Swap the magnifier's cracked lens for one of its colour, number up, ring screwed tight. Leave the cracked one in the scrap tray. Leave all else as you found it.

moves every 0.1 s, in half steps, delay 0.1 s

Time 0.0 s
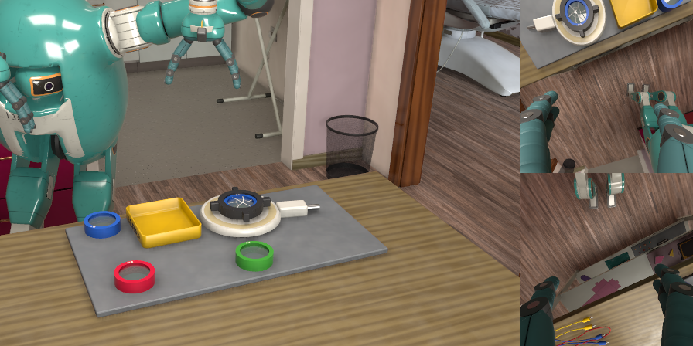C525 R370635583500600499600500499126t500425646i512574647m488574647e297588596 L475617610500600500400500502126t500575645i512426647m488426647e503585675

hold
B501501501
B503504504
B505509508
B508514512
B511518515
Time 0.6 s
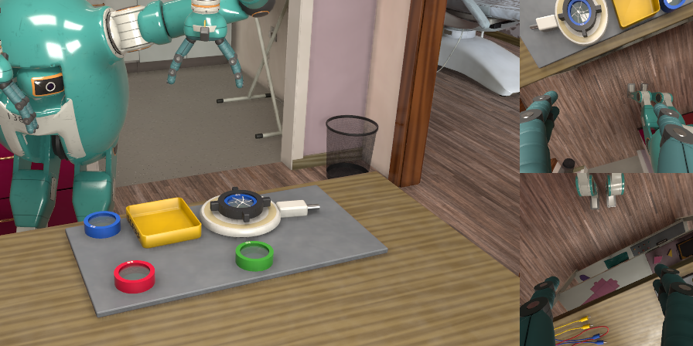C525 R374635582500600499600500500126t500425646i512574647m488574647e302588593 L479617610500600500400500501126t500575645i512426647m488426647e507585675

B513522519
B515525523
B517529526
B519532528
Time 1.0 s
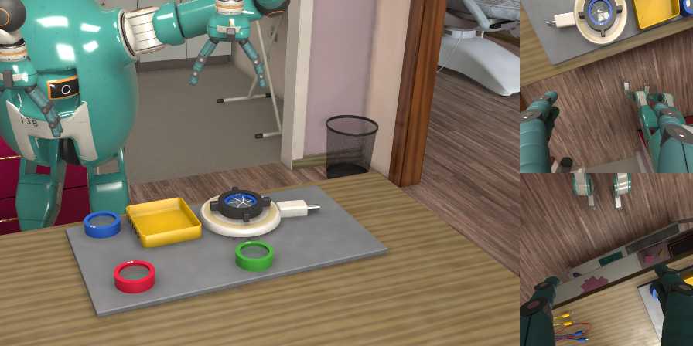C525 R388635577500600499600500505126t500425646i512574647m488574647e314588585 L491617611500600500400500496126t500575645i512426647m488426647e515585677

B520534530
B521536532
B521537533
B522538534
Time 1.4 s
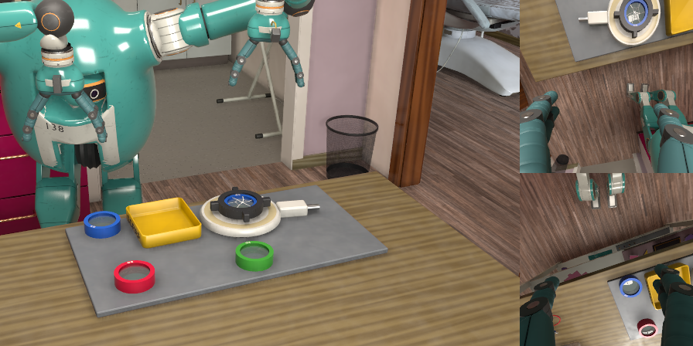C525 R416635570500600499599500515126t500425646i512574647m488574647e346588569 L516617614500600500401500485126t500575645i512426647m488426647e534585684

B522539534
B523539534
B522539534
B521537533
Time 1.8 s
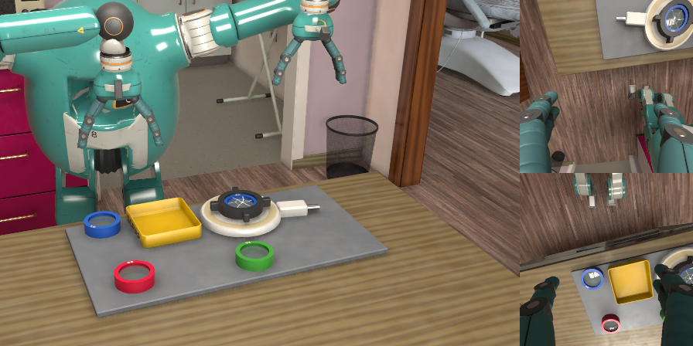C525 R446635567500600499597500526126t500425646i512574647m488574647e375588558 L540617621500600500403500475126t500575645i512426647m488426647e551585692

B520535531
B519532529
B518530527
B516527524
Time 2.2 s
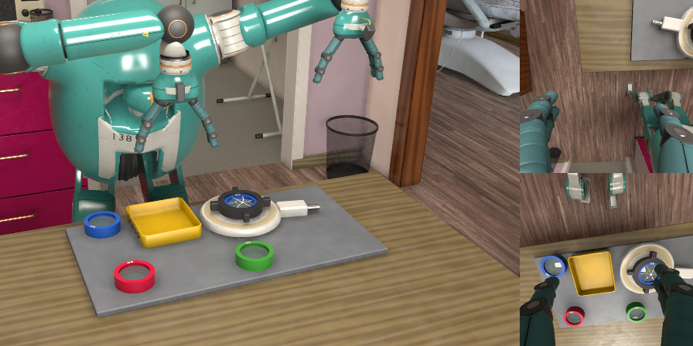C525 R469635566500600499594500533126t500425646i512574647m488574647e396588553 L559617628500600500405500467126t500575645i512426647m488426647e562585698

B514524521
B512520518
B510516514
B507512511
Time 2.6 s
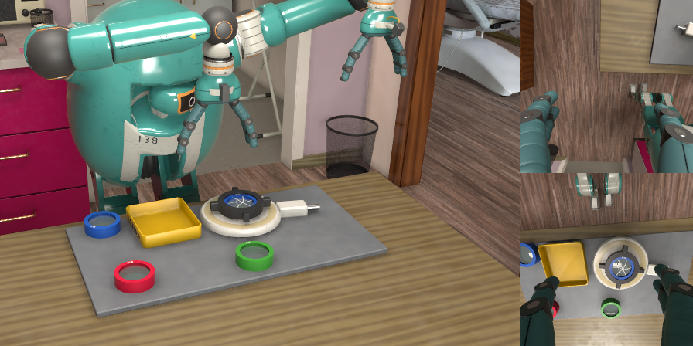C525 R489635567500600499592500540126t500425646i512574647m488574647e419588548 L574617635500600500408500461126t500575645i512426647m488426647e573585705

B504507507
hold
hold
hold
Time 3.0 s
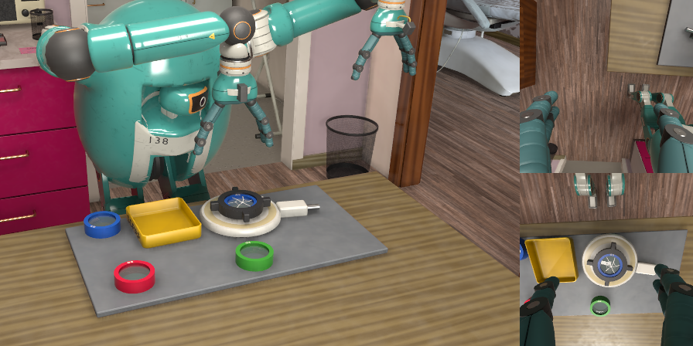C525 R494635567500600499591500542126t500425646i512574647m488574647e422588548 L578617637500600500409500459126t500575645i512426647m488426647e575585707

hold
hold
hold
hold
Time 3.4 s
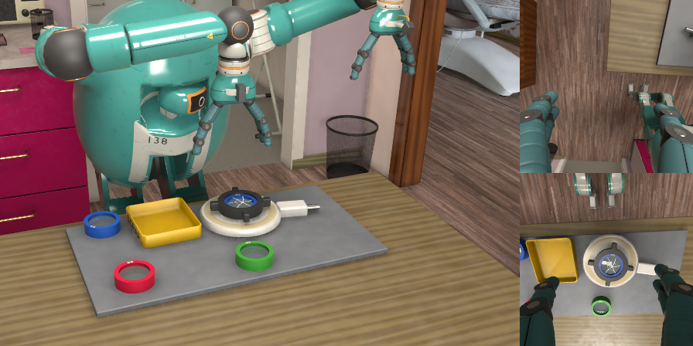C525 R494635567500600499591500542126t500425646i512574647m488574647e422588548 L578617636500600500409500459126t500575645i512426647m488426647e575585707

hold
L500502500500502500500
L500504500
L500504500500504502500
L500506498498504502500e502508500
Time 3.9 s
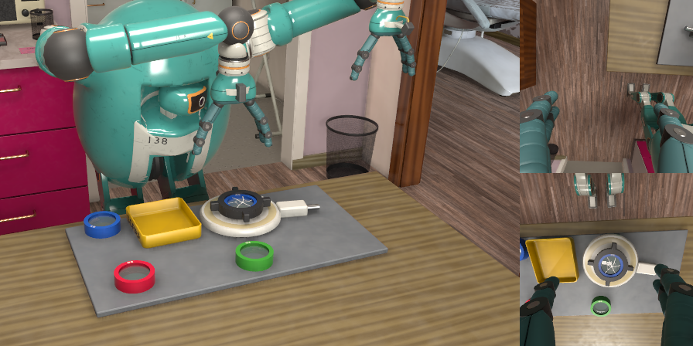C525 R494635567500600499591500541126t500425646i512574647m488574647e422588548 L578618636500600500408500460126t500575645i512426647m488426647e575585707

L500508498498506502500e504512501
L500508498500506502500e504512501
L500508498500508502500e502508500
L500510498498508502500e502510500
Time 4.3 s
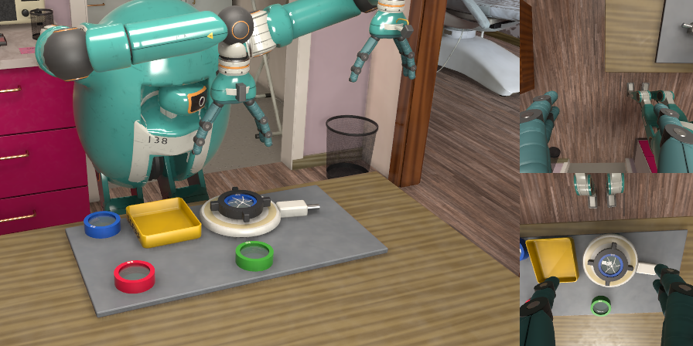C525 R494635567500600499591500541126t500425646i512574647m488574647e422587548 L578619636498600499407498464126t500575645i512426647m488426647e575587707

L500510498498508502500e504514503
L501512496497510504500e504512499
L499514494497512504500e504512499
L499514494497512504500e505514497
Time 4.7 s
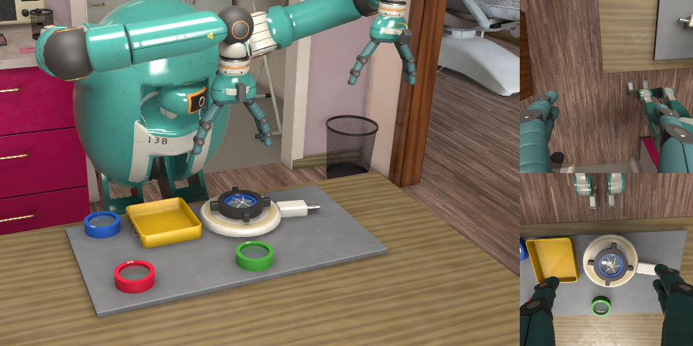C525 R494635567500600499591500541126t500425646i512574647m488574647e422587548 L578622635496600497404495472126t500575645i512426647m488426647e576590707

L497514491497512504500e505514497
L497516491497514504500e505514497
L498518490497516504500e507518495
L496518487495516503500e507518493
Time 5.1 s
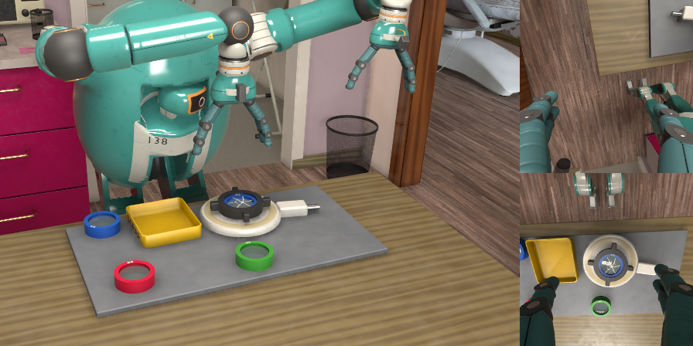C525 R494635567500600499591500542126t500425646i512574647m488574647e422588548 L577625633493600496402492483126t500575645i512426647m488426647e578594706

L494518487495516503500e507520491
L494518487497518504500e508518489
L492518485497520504500e508518487
L493518481495520503500e508518487
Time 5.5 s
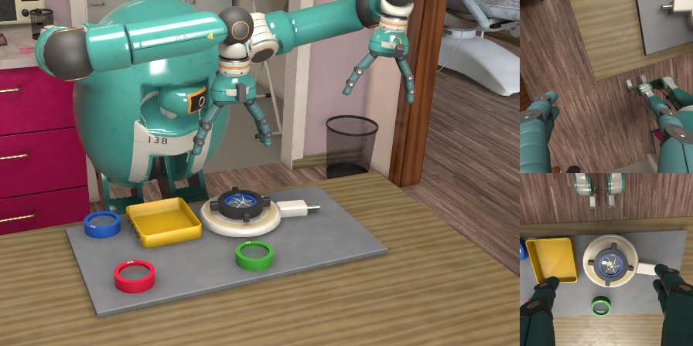C525 R494635567500600499591500541126t500425646i512574647m488574647e422587548 L576629630490599495401490496126t500575645i512426647m488426647e579598704

L491518480495520503500e508520485
L489518478495522503500e509518483
L489518478495522503500e509518481
L488516476495524503500e509516481
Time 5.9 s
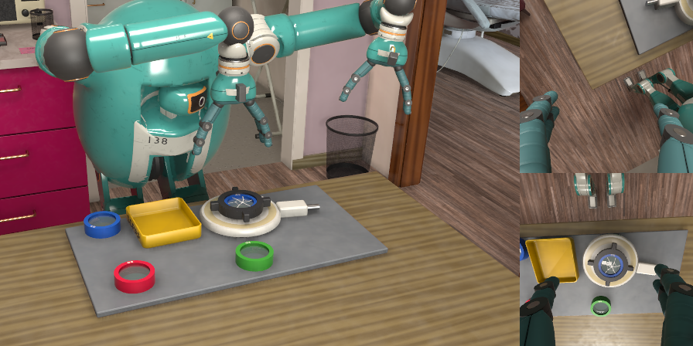C525 R494635567500600499591500541126t500425646i512574647m488574647e422587548 L574633626487599493402487512126t500575645i512426647m488426647e581601700

L486516474495524503500e508510475
L484516473496524501500e508512475
L484514473496526501500e508510475
L484510471496526501500e508508473
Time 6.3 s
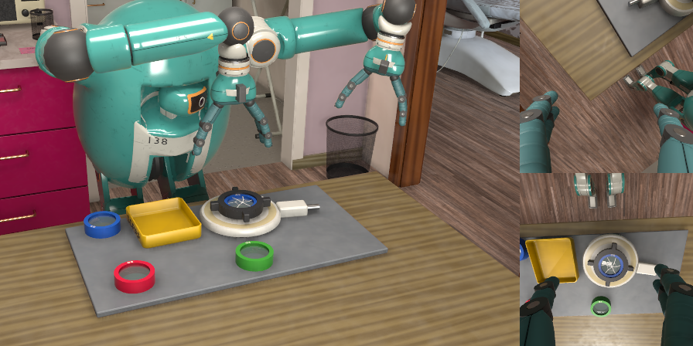C525 R494635567500600499591500542126t500425646i512574647m488574647e422588547 L571636621484599493405487528126t500575645i512426647m488426647e582603696

L482510471496526501500e508508475
L480510471496526501500e507506469
L480508473496526501500e506504473
L480508473496528499500e507504471
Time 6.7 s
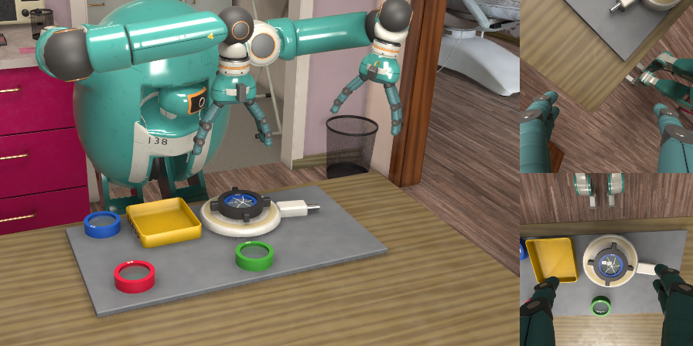C525 R494635567500600499591500541126t500425646i512574647m488574647e422588547 L566639614482598494414487549126t500575645i512426647m488426647e584605688

L480504473494528497500e505496470
L480506473496528497500e505498470
L482502475496526499500e503494470
L482500475496526497500e502492472
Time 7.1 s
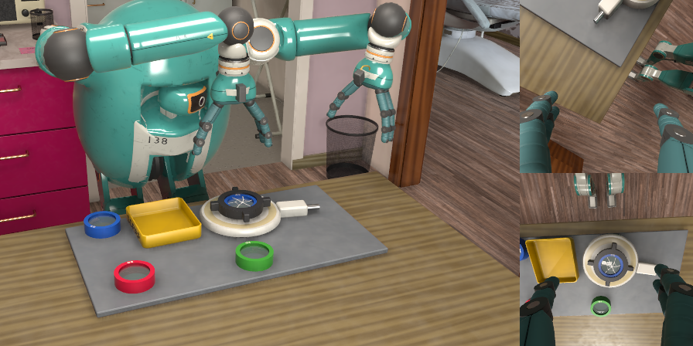C525 R494635567500600499591500541126t500425646i512574647m488574647e422588547 L562640608482598495426490566126t500575645i512426647m488426647e585604681

L481498477496526497500e500486474
L481500479499524496500e500484474
L485498481499524496500e500484476
Re498490502 L487494482499524496500e499480478
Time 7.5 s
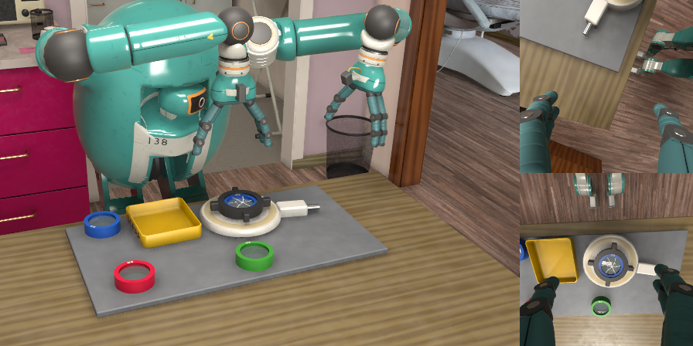C525 R494635567500600499591500541126t500425646i512574647m488574647e422588547 L559639604484599496437493577126t500575645i512426647m488426647e586602677

L486498484499522496500e497478479
L486498486499520496500e497480481
L488492486497522493500e497478483
L490494488499520494500e497480483
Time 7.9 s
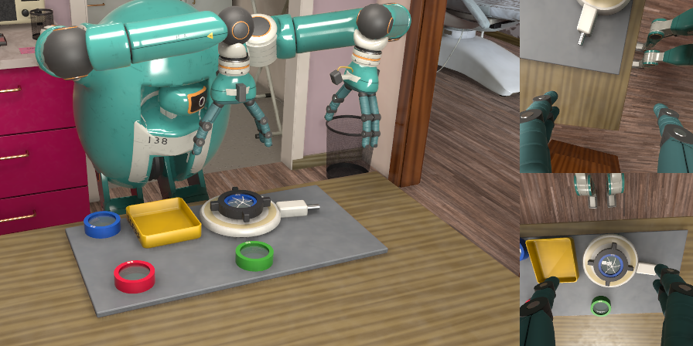C525 R494635567500600499591500541126t500425646i512574647m488574647e422587548 L556638601487599498451495587126t500575645i512426647m488426647e585597672

L491494491499518494500e495480481
L491494491499518496500e495480483
L493492493499518496500e494480485
L495492493501514494500e496480489
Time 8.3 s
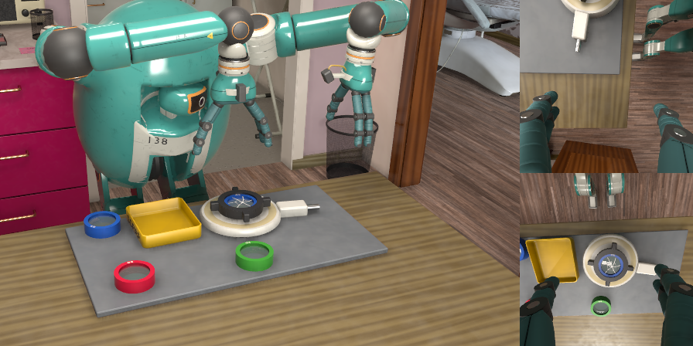C525 R494635567500600499591500541126t500425646i512574647m488574647e422587548 L554637598491600499465498594126t500575645i512426647m488426647e584592668

L495494495501514494500e495480491
L497494495499514496500
L499494496499512496500e495482495
L498494498501510496500
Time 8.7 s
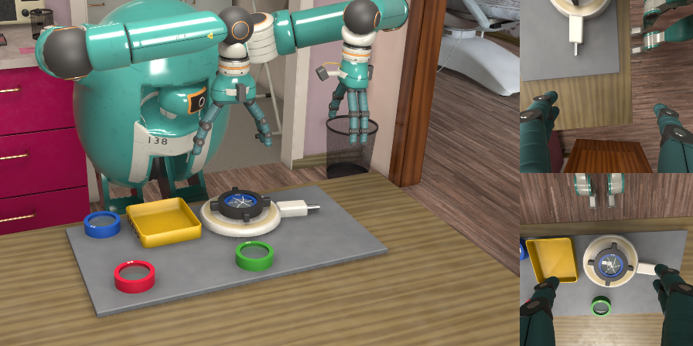C525 R494635567500600499591500541126t500425646i512574647m488574647e422587548 L554636597495600499474499597126t500575645i512426647m488426647e583588666

L498492498501508496500e495482495
L500494498501508496500e494480497
L500496498499508496500
L500498498501506496500
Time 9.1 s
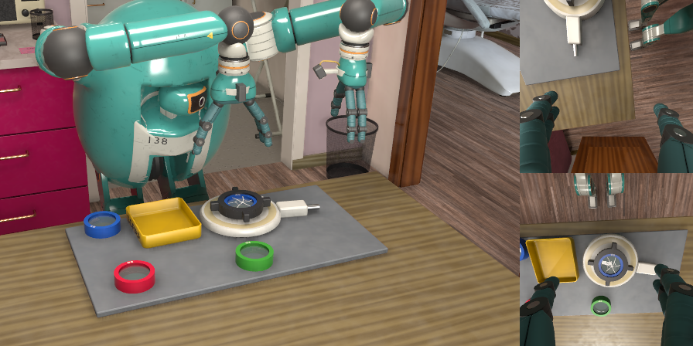C525 R494635567500600499591500541126t500425646i512574647m488574647e422587548 L553634597498600500480500598126t500575645i512426647m488426647e582585665

L500498500500504498500e496490497
L500496498500504498500
L500496500500504498500
hold
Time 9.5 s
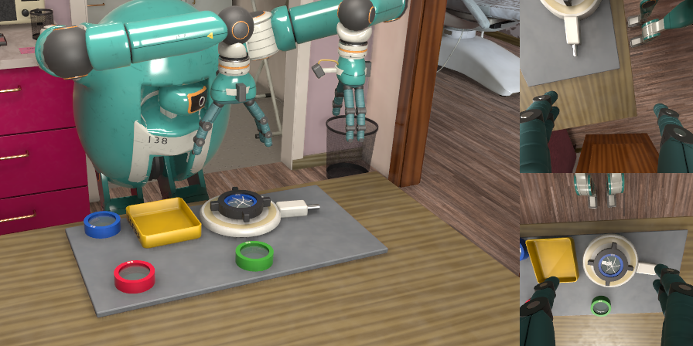C525 R494635567500600499591500541126t500425646i512574647m488574647e422587548 L553634597500600500484500599126t500575645i512426647m488426647e582583665

hold
hold
R485502494t500505500i500495500m500495500 L485504492500506500500t500495500i500505500m500505500
R464504484t500512500i500488500m500488500 L469510479500512500500t500489500i500509500m500509500
R436506470 L445520463500520500500t500491503i500507502m500507502e492498446
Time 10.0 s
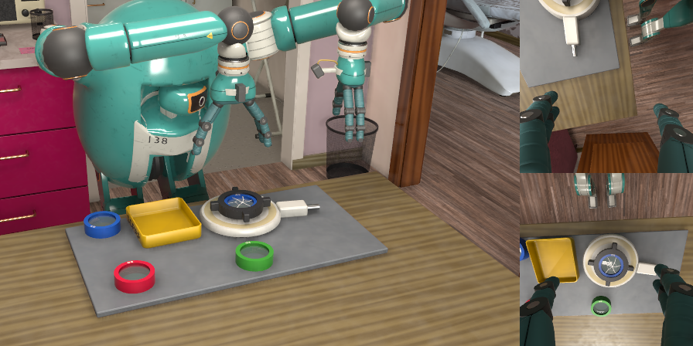C525 R492635566500600499591500542126t500428646i512571647m488571647e418587547 L552634596500600500487500599126t500572646i512429647m488429647e582584661

R415510461t500510499i500490499m500490499 L426528452500528500500t500499500i500501500m500501500
R403510457t500507500i500489500m500489500 L415530446500532500500t500499499i500504499m500504499
R400510454t500506500i500496500m500496500 L412532444500532500500t500500498i500502499m500502499
R400512456t500505500i500495500m500495500 L412532444498532500500t500498499i500503499m500503499e466510406
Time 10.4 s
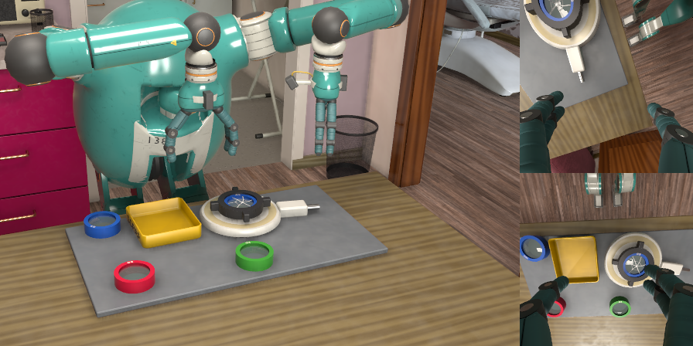C525 R473637558501600499591500541099t500441646i512556647m488556647e397590543 L536640585500600501507499600114t500566646i512435647m488435647e577585643

R402512456t500501500i500498500m500498500 L414532444498534502500t500495501i500504501m500504501e459508411
R402510456t500508501i500488500m500488500 L414532444500534502500t500481503i500515502m500515502
R407510459t500502500i500498500m500498500 L414534444500532500500t500497501i500503501m500503501
R430508469t500501500i500499500m500499500 L414532444500532500500t500491501i500508501m500508501
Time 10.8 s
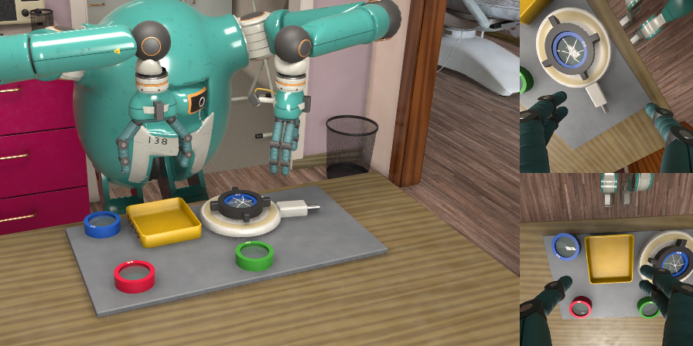C525 R452639548501600499591499541086t500446646i512550647m488550647e375592546 L517647573500600501532499595095t500556648i512444648m488444648e567588623

R453506479t500499499i500503500m500503500 L419530449500530502500t500509497i500492498m500492498
R478502488i500502500m500502500 L439524460498524502500t500507498
R494500497 L462516474498516500500e470504471
L482506487
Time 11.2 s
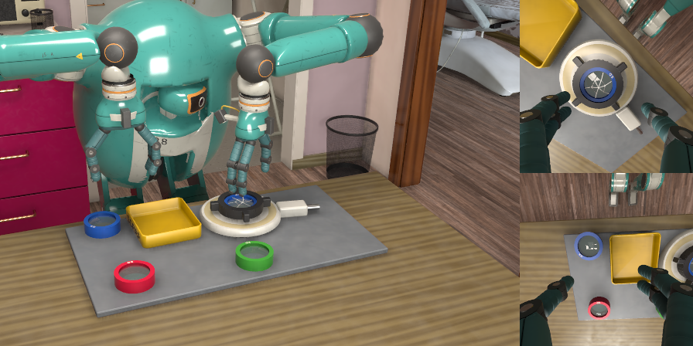C525 R443640544501600500591499542088t500446646i512551647m488551647e369593548 L503653563500600501548500587103t500560646i512440647m488440647e559592612

L494500497i500499500m500499500
hold
hold
L495514503500502502500t500497500i500504500m500504500
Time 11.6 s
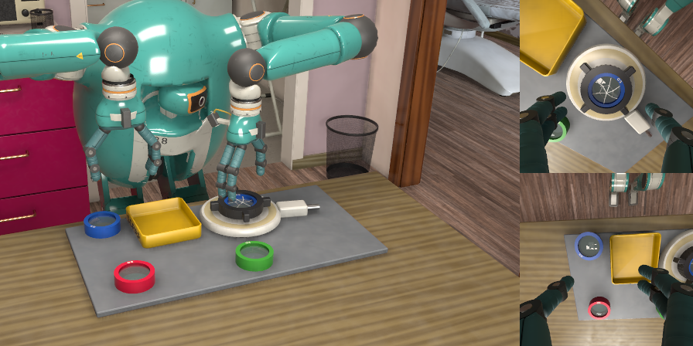C525 R444641544501600499591500542088t500446645i512552647m488552647e369592548 L500653562500600500551500586109t500563646i512437646m488437646e556591610

L491530505500504502500t500492501i500505501m500505501
L489540504500504500500t500497500i500503500m500503500
L491542503t500493501i500506501m500506501
L495538503500502500500t500502500i500500499m500500499
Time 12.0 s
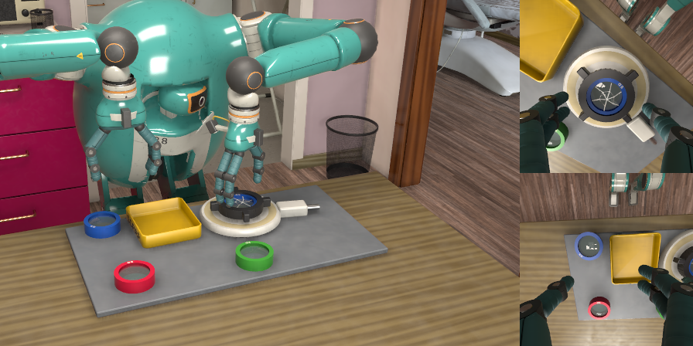C525 R444640544500600499591500541088t500446645i512552647m488552647e369592548 L499660562500600500553500585100t500559646i512441647m488441647e556595609

L500530502t500496501i500505501m500505501
L500518500t500503499i500498500m500498500
Li500498500m500498500
hold
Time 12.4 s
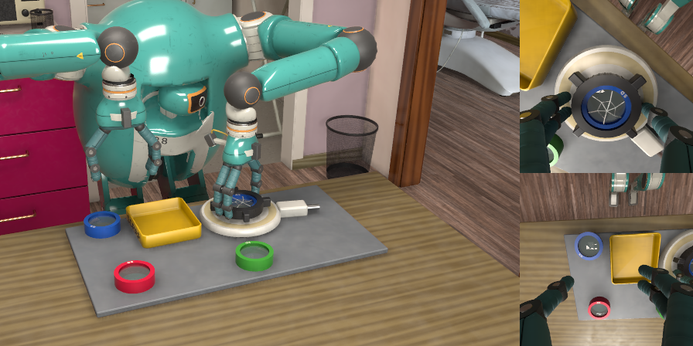C525 R444640544500600499591500542088t500446645i512552647m488552647e369592548 L498665563500600500554500584097t500558646i512443647m488443647e556598609

hold
Lt500494500i500504500m500504500
L502498498
hold
Lt500499500i500504500m500504500
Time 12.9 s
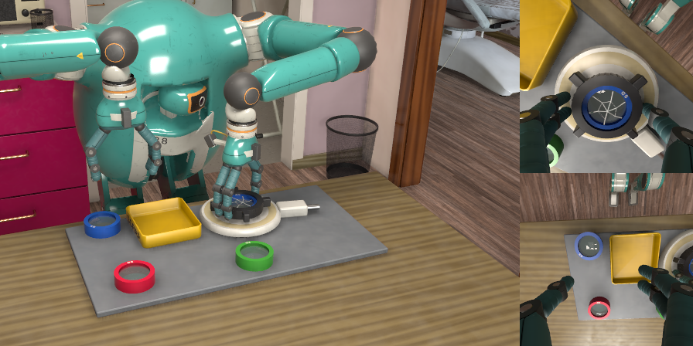C525 R444640544500600499591500542088t500446645i512552647m488552647e369592548 L499665563500600500554500584095t500556646i512444647m488444647e556598609

Lt500503500i500504500m500504500
L500500500i500504500m500504500
Li500504500m500504500
Li500504500m500504500
Li500504500m500504500
Lt500494500i500502500m500502500
Lt500482500i500510500m500510500
Lt500470498i500520499m500520499
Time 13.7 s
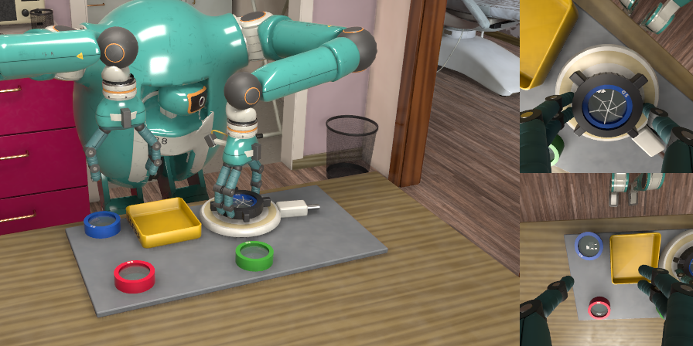C525 R444641544500600499591500542088t500446645i512552647m488552647e369592548 L499665562500600500554500584088t500556646i512450647m488450647e556598609

L500502500t500463495i500528497m500528497
L500506500500498500500i500529497m500529497
L500512500500494500500t500462494i500531496m500531496
L500516500500482500500
L500520500500470500500i500530496m500530496
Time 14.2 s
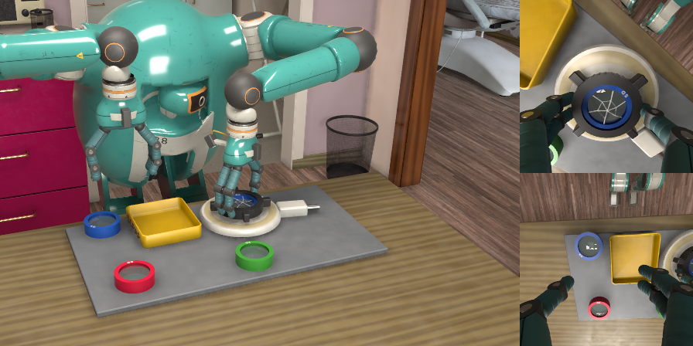C525 R444640544501600499591500542088t500446645i512552647m488552647e369592548 L499665563500600499553501585084t500553645i512452647m488452647e556598609

L502522500502454500500
L502524500502442500500
L502524500502438500500
L502524500502442500500
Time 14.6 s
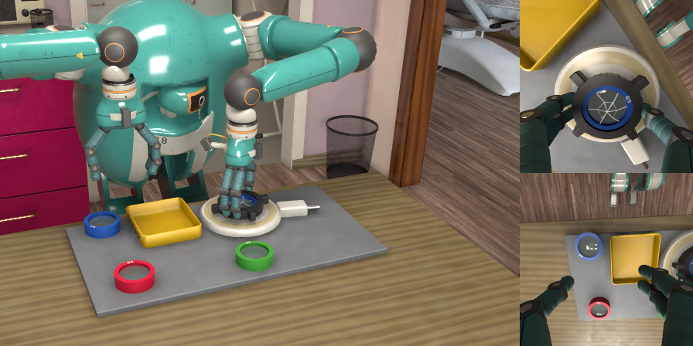C525 R444640545501600499591500542088t500446645i512552647m488552647e369592548 L498666562500600499521501598084t500553645i512453646m488452646e556598609

L502524500502464498500
L502524500502486498500
L502524502502496500500
hold
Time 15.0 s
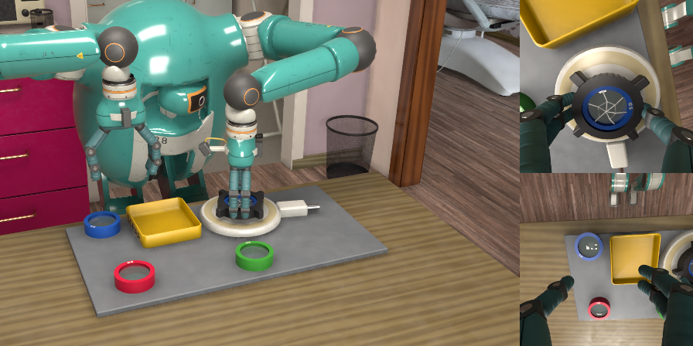C525 R444640545500600499591500542088t500446645i512552647m488552647e369592548 L499666562500600499500501600084t500553645i512453646m488452646e556598609

L502522502502496500500t500470497i500521498m500521498
L502512500502484500500t500490500i500507500m500507500
L504502501502466500500t500501500i500499500m500499500
L504502501502434500500t500502500i500499500m500498500
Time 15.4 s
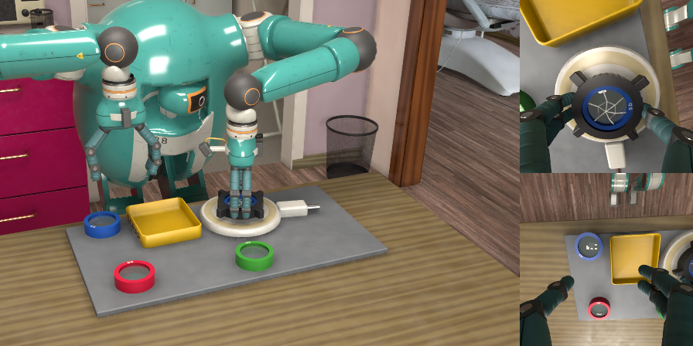C525 R444641544500600499591500542088t500446645i512552647m488552647e369592548 L499666562500600499491501600085t500554645i512452646m488451646e556598609

L502502502500408498500t500503500i500497500m500497500
L502500502500396498500t500504500i500496500m500497500e500486502
L500500502500394500500t500506500i500491500m500493500
L500500502500394500500t500502500
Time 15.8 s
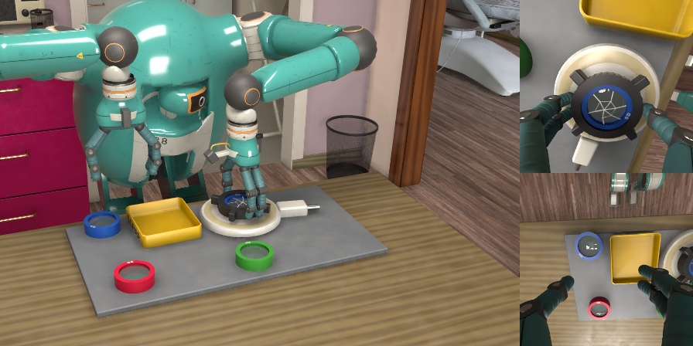C525 R444640544500600499591500542088t500446645i512552647m488552647e369593548 L499666563500600500432500573093t500558645i512448646m488448646e556596609

L500500502500396500500i500496500
L500500500500394500500e496488499
L500500500500394500500t500499501
L500500500500396500500t500499501
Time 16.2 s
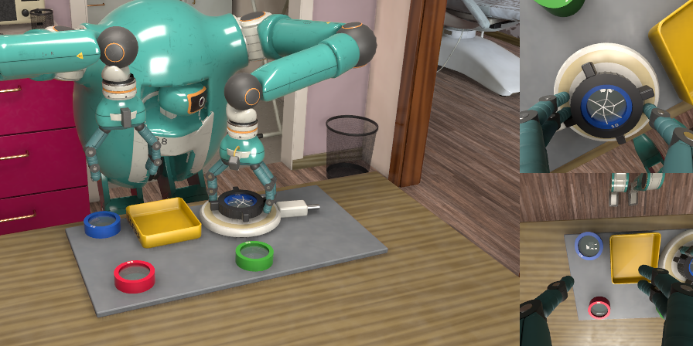C525 R444640544501600499591500542088t500446645i512552647m488552647e369592548 L499666563500600500401500513099t500559645i512442646m488444646e556595609

L500500500500394500500m500498501
L500500500500394500500e496490499
L500500502500394500500m500497501
L500500502500394500500m500498500
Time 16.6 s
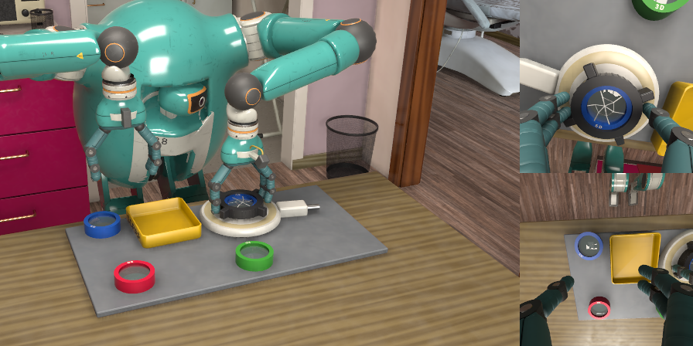C525 R444640544501600499591500541088t500446645i512552647m488552647e369592548 L499665563500600500426500432099t500558646i512442646m488443647e555592609

L500502502500394500500e494486499
L500500500500394498500
L500500500500394498500m500499499
L498500500500396500500
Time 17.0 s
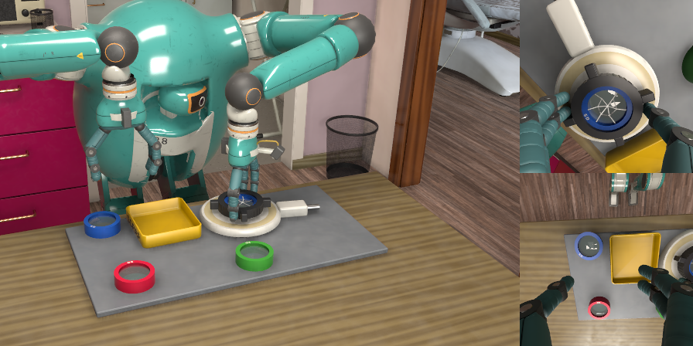C525 R444640544500600499591500542088t500446645i512552647m488552647e369592548 L499665563500600500486500401099t500558646i512442646m488442647e555590609

L500500500498396500500
L500500500498394500500
L500500500500396500500e492484499
L500500500500410500500
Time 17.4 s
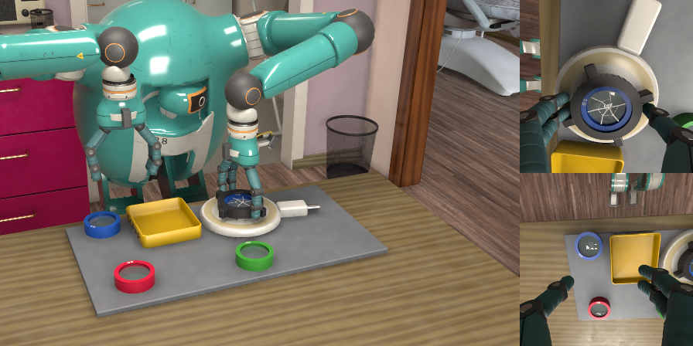C525 R444640544500600499591500542088t500446645i512552647m488552647e369592548 L499665563500600500567500426099t500558646i512442646m488442646e554587609

L498498498500430500500m500501500
L500490498500462500500
L500480500500494500500
L500472500500518500500m500501500
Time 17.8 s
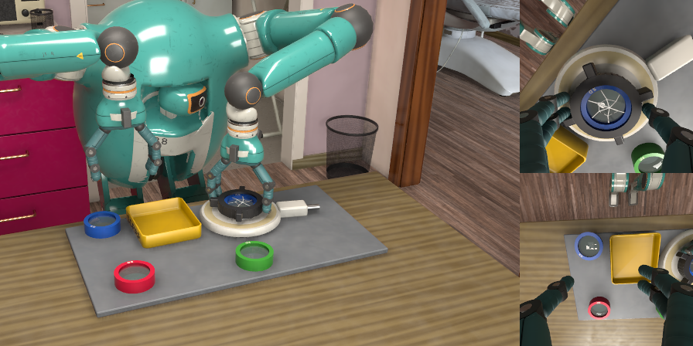C525 R444640544500600499591500542088t500446645i512552647m488552647e369592548 L499665563500600500591500458099t500558646i512442646m488442646e553586609

L500474500500536500500
L500482500500566500500
L500492500500590500500
L500498500502602500500e502510498
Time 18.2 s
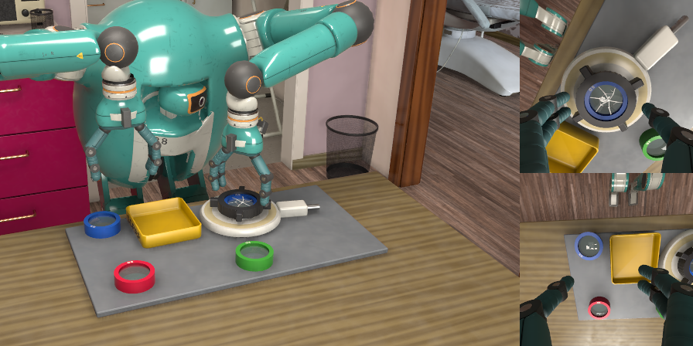C525 R444640544501600499591500542088t500446645i512552647m488552647e369592548 L499659563500600500576500435099t500558646i512442646m488442646e554584610

L500498500502604500500
L500498500500604500500
L500500500500604500500
L500500500500606500500
